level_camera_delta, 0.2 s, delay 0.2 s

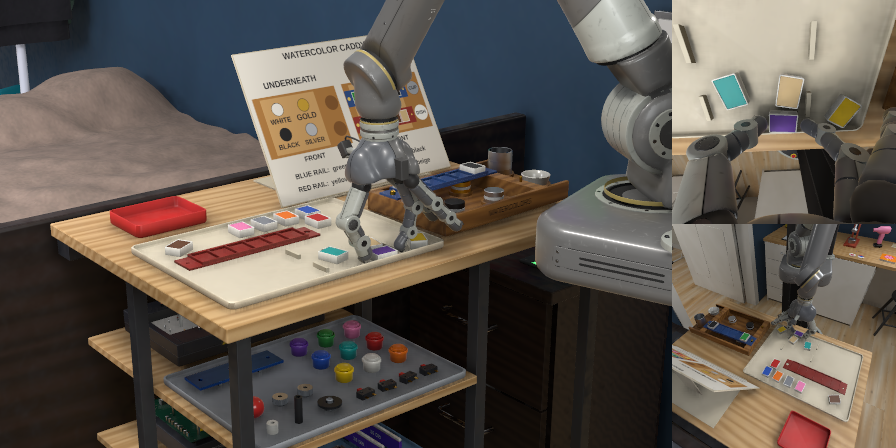R 67 609 1675, 3 100 1, 84 -3 55, 45, tips 0 -35 176, 30 124 157, 0 33 178, -30 124 158. Camera 639, 0 33 95, 100 1 0

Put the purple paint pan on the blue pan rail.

R500500500500500500490t500505500i500500500m500495500r500500500
